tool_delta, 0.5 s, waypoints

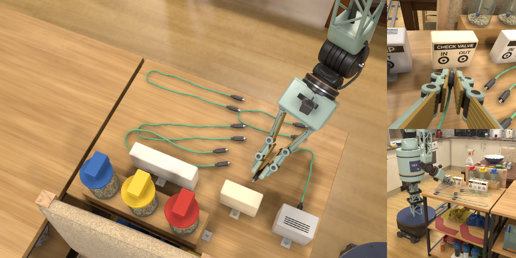R 150 984 364, -52 62 -59, -75 -1 66, 11. Base. Camera 1795, -3 90 44, 100 3 0

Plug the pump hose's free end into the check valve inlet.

R507495510525499480490 B500500500
